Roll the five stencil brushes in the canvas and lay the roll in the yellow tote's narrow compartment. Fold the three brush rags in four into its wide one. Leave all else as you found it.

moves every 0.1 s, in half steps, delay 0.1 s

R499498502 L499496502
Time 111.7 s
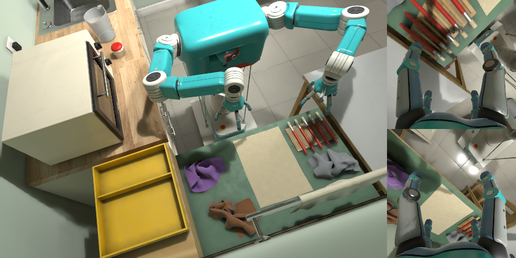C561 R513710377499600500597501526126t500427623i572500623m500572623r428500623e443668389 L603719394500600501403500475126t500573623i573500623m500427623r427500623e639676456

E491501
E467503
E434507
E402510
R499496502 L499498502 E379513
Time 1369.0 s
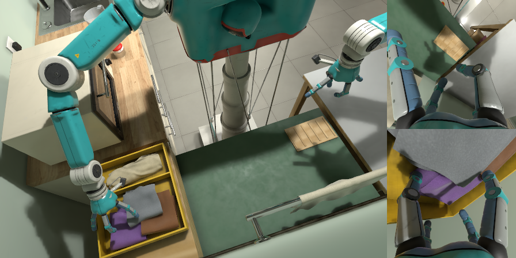C561 R405700273514582445521443421091t500428623i575500622m500532623r425500622e394610359 L597674374501600496474504597028t500521623i596500609m500479623r407500612e659624412

R498504501
R496504501
R493504501
R489504499
R489504499
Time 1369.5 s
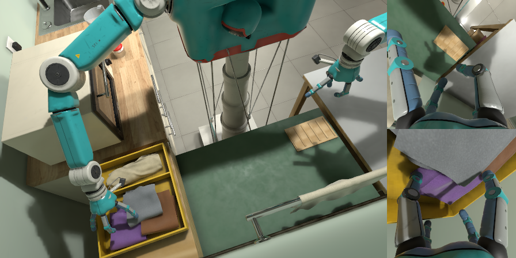C561 R404700273515582445520443420091t500428623i575500622m500532623r425500622e394611359 L597674374501600496474504597028t500521623i596500609m500479623r407500612e659624412

R487502500
R487502500
R487502500
R487502500
R489502499
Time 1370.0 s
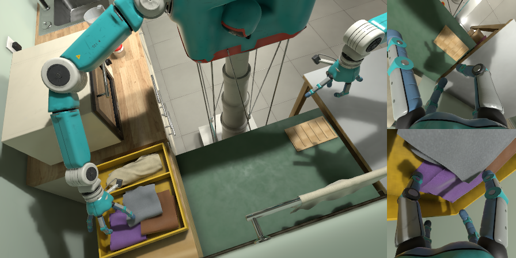C561 R401700272515582445520443420090t500428624i575500622m500532623r425500622e394613360 L597674374501600496474504597028t500521623i596500609m500479623r407500612e659624412

R490502500
R491502502
hold
R496502501
hold
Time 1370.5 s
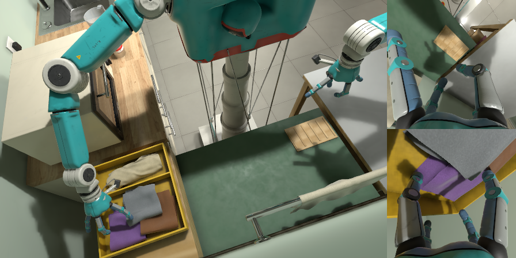C561 R400700272515582445520443420090t500428624i575500622m500532623r425500622e394613360 L597674374501600496474504597028t500521623i596500609m500479623r407500612e659624412

hold
R500500503
R500498503
R498494501
R498488504
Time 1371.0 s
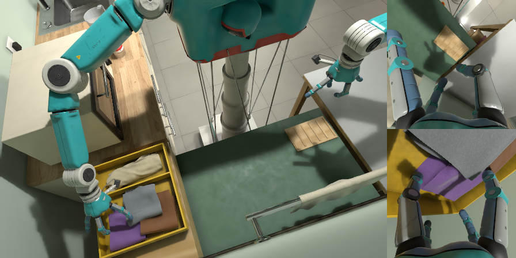C561 R400699272515582445521443421091t500428623i575500622m500532623r425500622e394613360 L597674374501600497474504597028t500521623i596500609m500479623r407500612e659624412

R500484503
R500480503
R501476504503500500500
R503470508507500502500
R505464514511498504500e495456494
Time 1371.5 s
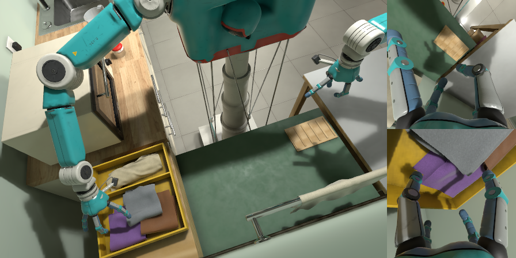C561 R400694273514583447521445419091t500427623i575500622m500532623r425500622e392607360 L597674374501600496474504597028t500521623i596500609m500479623r407500612e659624412

R509458518512498503500e495448496
R512456521514500502500e492456503
R512456521512500503500e492462506
R513460517514500505500e497464502
R515462516515500503500
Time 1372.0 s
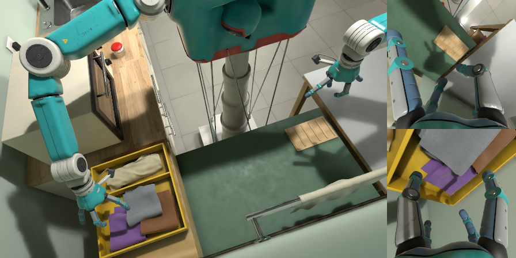C561 R403684278511590457523456413091t500427623i575500622m500532623r425500622e390595361 L597674374501600496474504597028t500521623i596500609m500479623r407500612e659624412

R514464515515500503500
R515466513515500503500
R514468512512500503500
R513470510510500503500
R509482508
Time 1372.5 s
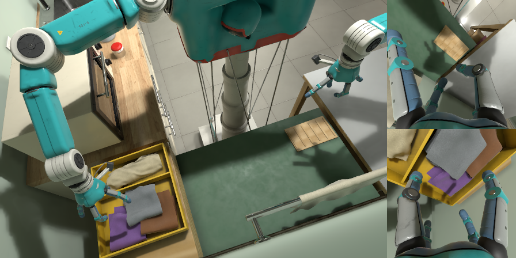C561 R407675282508595469524469408091t500427623i575500622m500532623r425500622e390590361 L597674374501600496474504597028t500521623i596500609m500479623r407500612e659624412

hold
hold
R500498500
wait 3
R501498502
hold
hold
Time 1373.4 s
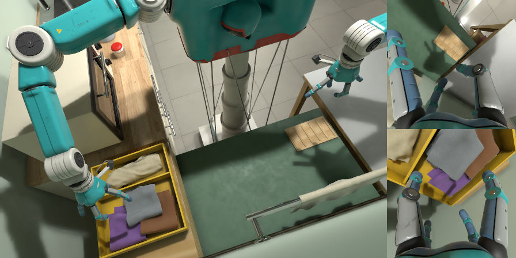C561 R407675282508595470524469408091t500427623i575500622m500532623r425500622e391589361 L597674374501600496474504597028t500521623i596500609m500479623r407500612e659624412

hold
R509490505t500511500i518500490m500529500r479500486 Lt500509500m500491500
R519480511503500500500t500504500i522500487m500537500 Lt500517500m500483500
R521476514t500498500m500537500 Lt500524500m500475500
R522476516t500493499i507500494m500523498 Lt500527500m500472500
R525476516i503500497 Lt500525500m500471500
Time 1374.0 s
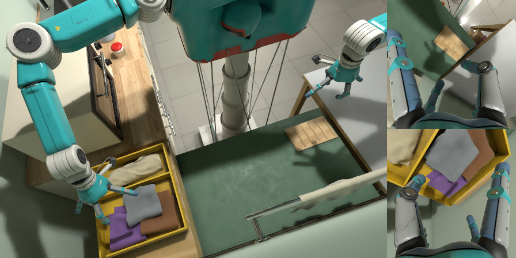C561 R412670285508595471525470408126t500428623i594500611m500570624r405500609e390586362 L597674374501600497474504597072t500544624i596500609m500458624r407500612e659624412

R528474516503500500500i503500497m500503499 Lt500528500m500471500
R532472518i503500497 Lt500522499
R533474520 Lt500513499m500487499
R537472522503500500500
R541470524
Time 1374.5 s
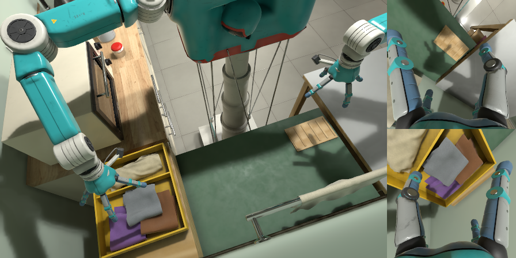C561 R420665289507596472524471407126t500427623i592500612m500573623r404500608e389583364 L597674374501600497474504597126t500573623i596500609m500429623r407500612e659624412

R545470526i506500495
R549470528503500500500
R553470532i503500497
R557470534503500500500i502500498
R559468533503500500500
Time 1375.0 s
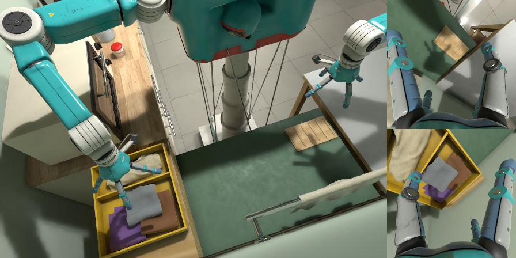C561 R433657296507596474525473407126t500427623i595500610m500573623r404500608e389580365 L597674374501600497474504597126t500573623i596500609m500427623r407500612e659624412

R560472532503498500500i503500497e510488487
R559474530503498500500
R556476530503500500500
R552480528
R546482523
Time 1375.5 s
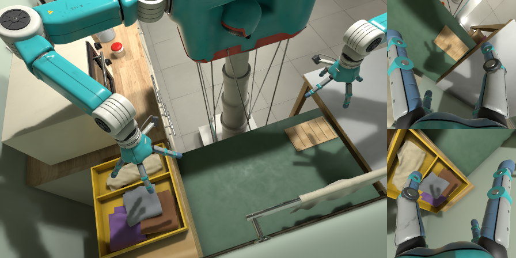C561 R449650305506597476525475406126t500427623i594500610m500573623r404500608e392578361 L597674374501600497474504597126t500573623i596500609m500427623r407500612e659624412

R542484521
R540484519
R536486517
R532488516
R530490512
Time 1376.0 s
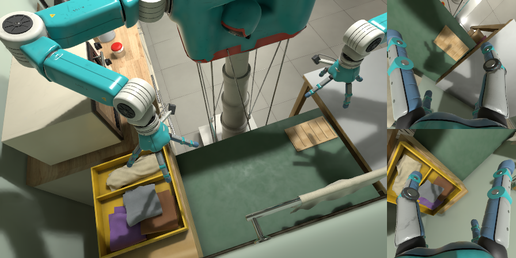C561 R460646310506597476525475406126t500427623i594500610m500573623r404500608e396579356 L597674374501600497474504597126t500573623i596500609m500427623r407500612e659624412

R527490512
R524492512
R523494510
R513494507
R505496504
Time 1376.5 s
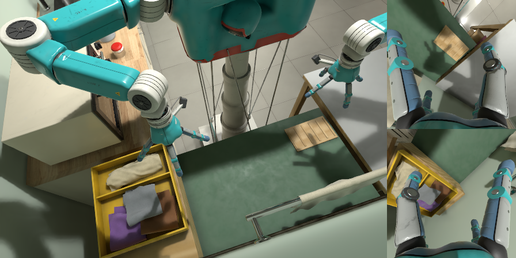C561 R468645312506597476525475406126t500427623i594500610m500573623r404500608e399579352 L597674374501600496474504597126t500573623i596500609m500427623r407500612e659624412

hold
hold
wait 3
R497498502
hold
hold
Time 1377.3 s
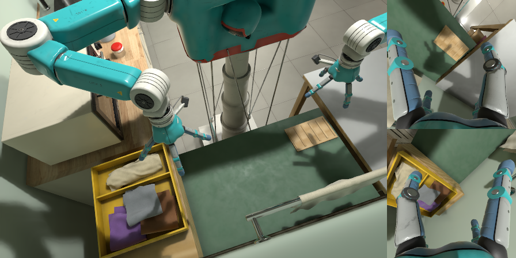C561 R467645312506597476525475406126t500427623i594500610m500573623r404500608e398579352 L597674374501600496474504597126t500573623i596500609m500427623r407500612e659624412

hold
hold
hold
hold
hold
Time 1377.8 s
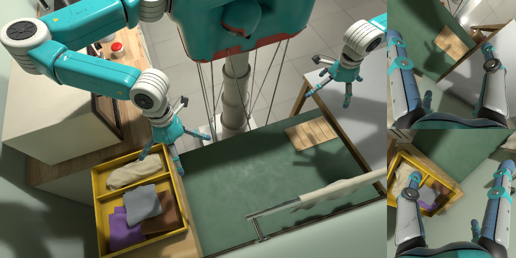C561 R467645312506597476525475406126t500427623i594500610m500573623r404500608e398579352 L597674374501600496474504597126t500573623i596500609m500427623r407500612e659624412

hold
hold
hold
hold
hold
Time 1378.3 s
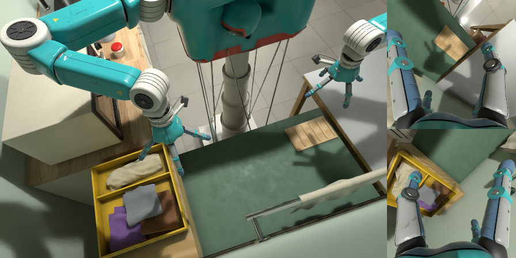C561 R467645312506597476525475406126t500427623i594500610m500573623r404500608e398579352 L597674374501600496474504597126t500573623i596500609m500427623r407500612e659624412

done
